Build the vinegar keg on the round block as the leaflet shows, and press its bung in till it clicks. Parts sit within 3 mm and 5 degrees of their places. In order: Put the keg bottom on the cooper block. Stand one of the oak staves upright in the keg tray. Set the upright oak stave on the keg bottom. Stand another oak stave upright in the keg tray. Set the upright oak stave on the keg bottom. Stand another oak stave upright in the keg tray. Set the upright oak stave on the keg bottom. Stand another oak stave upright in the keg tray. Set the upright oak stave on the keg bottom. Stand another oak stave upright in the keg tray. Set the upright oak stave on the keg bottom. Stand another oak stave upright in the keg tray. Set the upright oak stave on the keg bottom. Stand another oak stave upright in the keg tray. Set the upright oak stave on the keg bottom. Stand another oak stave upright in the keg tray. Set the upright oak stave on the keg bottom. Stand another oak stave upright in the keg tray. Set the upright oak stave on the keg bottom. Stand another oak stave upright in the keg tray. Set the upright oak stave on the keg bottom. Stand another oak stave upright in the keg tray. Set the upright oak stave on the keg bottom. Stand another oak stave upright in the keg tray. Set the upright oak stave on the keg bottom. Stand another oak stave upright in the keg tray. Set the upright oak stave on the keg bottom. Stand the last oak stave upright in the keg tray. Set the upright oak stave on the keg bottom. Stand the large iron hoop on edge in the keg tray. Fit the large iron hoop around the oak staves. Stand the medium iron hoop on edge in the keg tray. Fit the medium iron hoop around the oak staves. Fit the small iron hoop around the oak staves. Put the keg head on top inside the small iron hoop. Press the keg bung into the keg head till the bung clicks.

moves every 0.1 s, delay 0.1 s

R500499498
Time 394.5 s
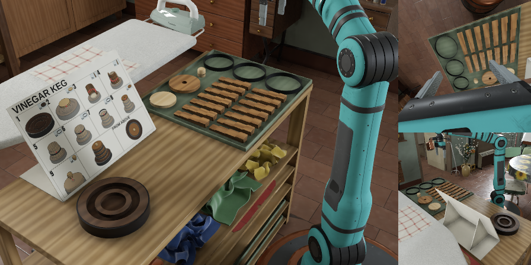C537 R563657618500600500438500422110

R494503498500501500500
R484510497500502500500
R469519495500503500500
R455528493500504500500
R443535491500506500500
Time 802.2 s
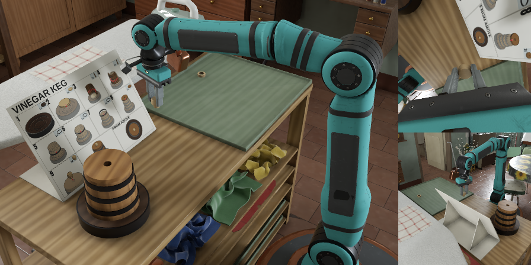C537 R467695545500600501434500575030

R478485431
R479485431
R479485431
R479485431
R478485431
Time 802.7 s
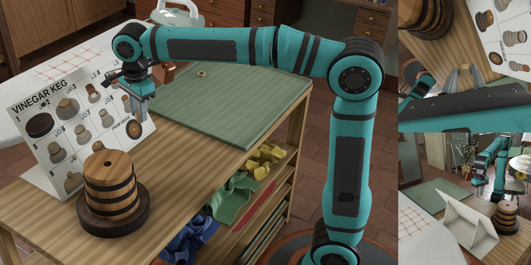C537 R458689517500600501434500575030

R478485431
R478485431
R479485431
R480487434
R482492440
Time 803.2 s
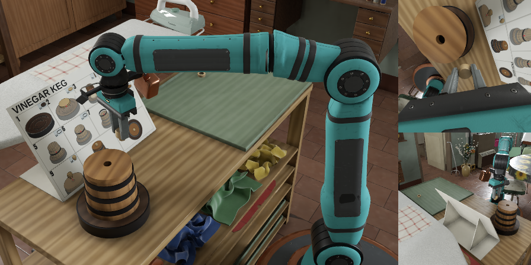C537 R448684489500600501434500575030

R486502457
R492510474
R497513489
R499510495
R500505498
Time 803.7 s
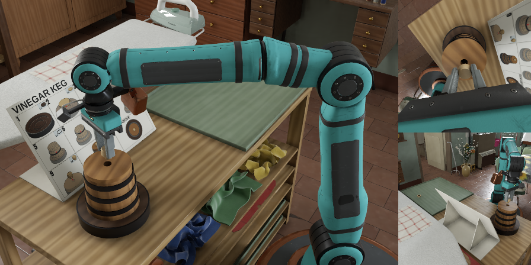C537 R443685472500600500434500575030

hold
hold
hold
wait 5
R503499501
hold
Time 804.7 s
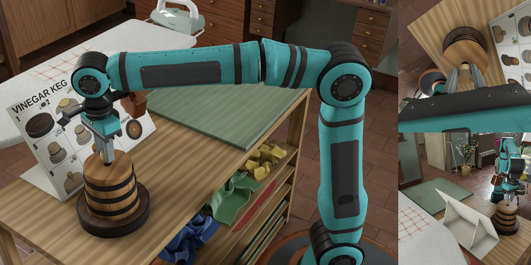C537 R442686472500600500434500575030

hold
R502498501
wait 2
R501500500
R500502499
R499502499
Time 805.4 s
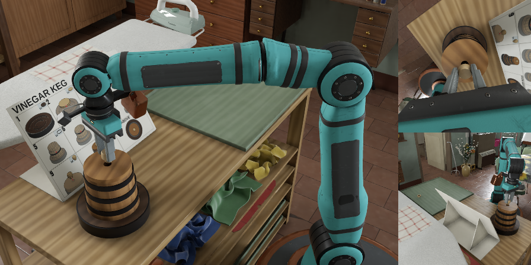C537 R443686472500600500434500575030

hold
R500500500
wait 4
R502499500
R502500499
R501502499
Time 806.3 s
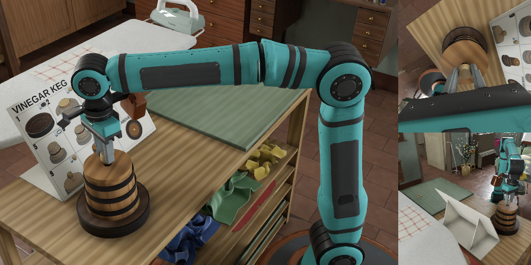C537 R442688472500600500434500575030

R501504499
R501506500
R502506500
R502504500
hold
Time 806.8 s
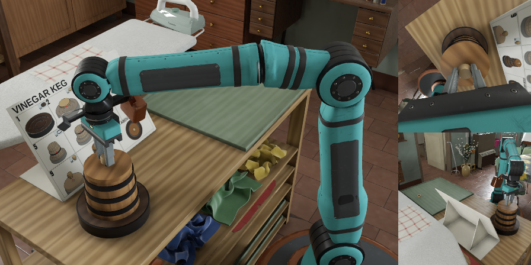C537 R442690472500600500434500575030

hold
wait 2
R502501501
R502503501
R502505500
R501507500
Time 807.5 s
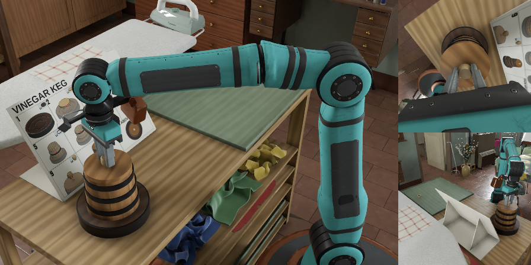C537 R442690472500600500434500575030

R501509500
R501510500
R502510500
R502508500
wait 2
R501503500
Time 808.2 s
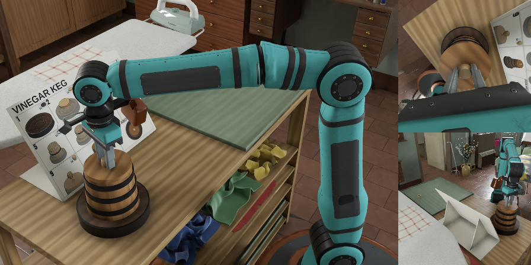C537 R442692472500600500434500575030

R501499500
R502498500
hold
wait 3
R501498501500500500518
hold
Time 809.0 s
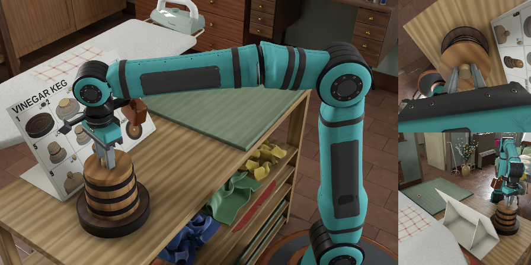C537 R442692472500600500434500575030

hold
hold
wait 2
R502488500
R502477500
R504464500
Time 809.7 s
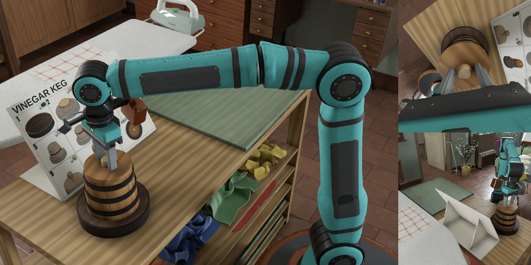C537 R442691472500600500434500575048

R508456500
R518453500
R529454501
R538459501
R540465501
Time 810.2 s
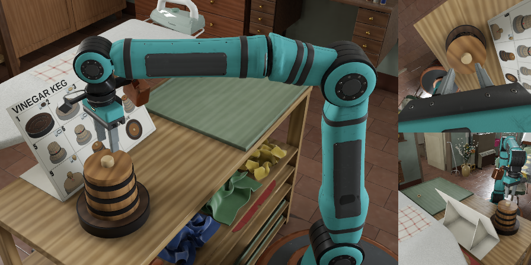C537 R446675472500600500434500575048

R534474501
R525481501
R516489501
R510493501
R506496500
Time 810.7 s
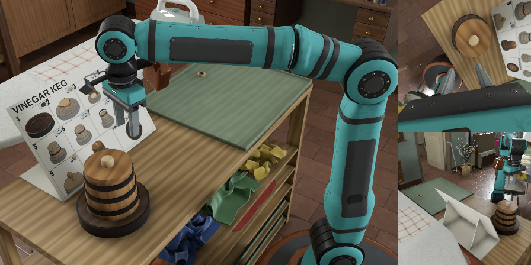C537 R458665472500600500434500575048

hold
hold
hold
hold
hold
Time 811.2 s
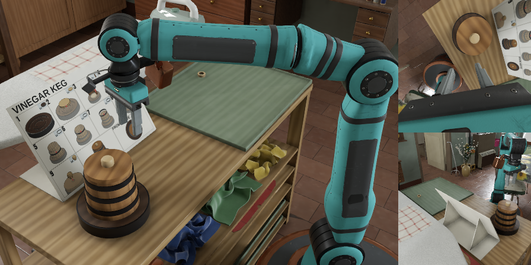C537 R460664472500600500434500575048

hold
hold
hold
hold
hold
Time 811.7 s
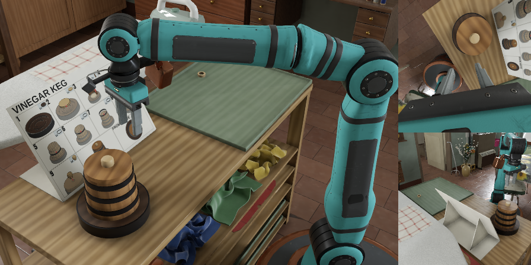C537 R460664472500600500434500575048

done
